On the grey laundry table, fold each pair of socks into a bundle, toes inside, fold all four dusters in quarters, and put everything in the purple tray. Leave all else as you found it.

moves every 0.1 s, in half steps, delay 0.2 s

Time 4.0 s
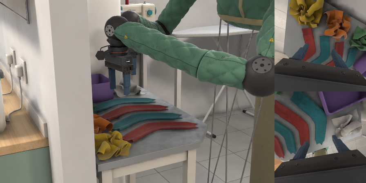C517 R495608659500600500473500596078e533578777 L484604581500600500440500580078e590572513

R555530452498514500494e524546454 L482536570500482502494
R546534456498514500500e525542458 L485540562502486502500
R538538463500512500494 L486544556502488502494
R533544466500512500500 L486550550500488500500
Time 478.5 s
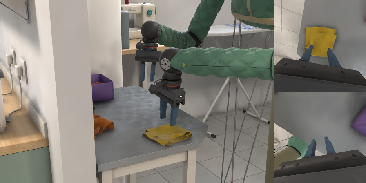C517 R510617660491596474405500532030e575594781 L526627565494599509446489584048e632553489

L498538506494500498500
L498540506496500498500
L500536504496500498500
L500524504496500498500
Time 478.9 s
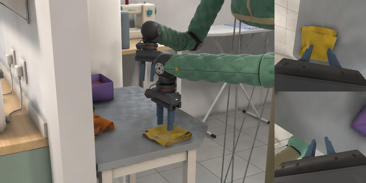C517 R510617660491596474405500532030e575594781 L524634567498600503445497584048e627558493

L502514502
L502504500
L504502496500502500500
L504502492500504500500
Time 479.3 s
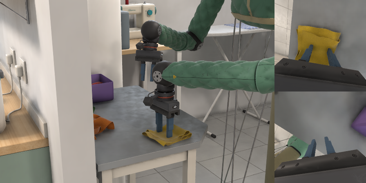C517 R510617660491596474405500532030e575594781 L524640568500600500445500584048e625561496

L504502486500504500500
L507502482500504500500
L507502478500504500500
L507502478500504500500
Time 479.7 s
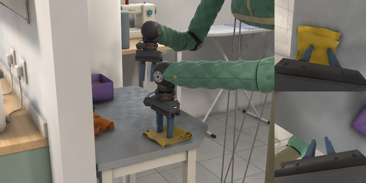C517 R510617660491596474405500532030e575594781 L524640566500600500447499585048e626560495

L509502474500504500500
L509502472500504500500
L509502472498504500500e502484488
L509502472498504500500
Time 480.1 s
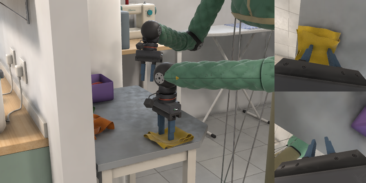C517 R510617660491596474405500532030e575594781 L525640562500600501450499586048e628558493

L507502472500504500500
L507502474500504500500
L509502476500504500500
L509502478500504500500
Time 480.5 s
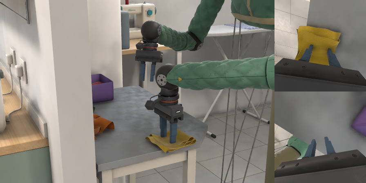C517 R510617660491596474405500532030e575594781 L527640556500600500452500588048e630555490

L507502482500504500500
L504502488
L504502492500502500500
hold
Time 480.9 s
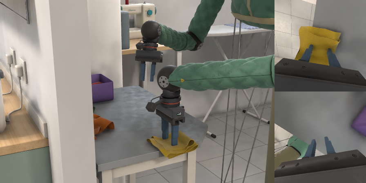C517 R510617660491596474405500532030e575594781 L528640552500600501455499589048e632552488

L502502500
hold
hold
L502486498504500502503
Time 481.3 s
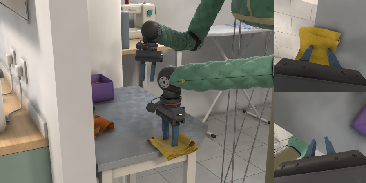C517 R510617660491596474405500532030e575594781 L528640551500600501456499590048e632552488

L504470496510500506505
L506456494514500506500
L506450494514500506500
L504454494514500508500
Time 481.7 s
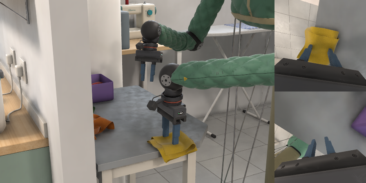C517 R510617660491596474405500532030e575594781 L528636550497600505456494589053e635550486

L506466492516500509507
L508476488522500509500
L511486484526500511504
L513492478528500513500
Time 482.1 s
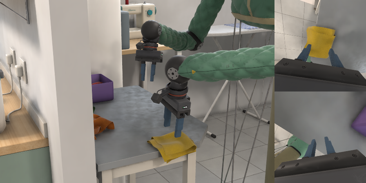C517 R510617660491596474405500532030e575594781 L529628548491598517457481588060e641544482

L515492473529500515505
L517492469530500515500
L519494467529500515504
L517494469528500515500
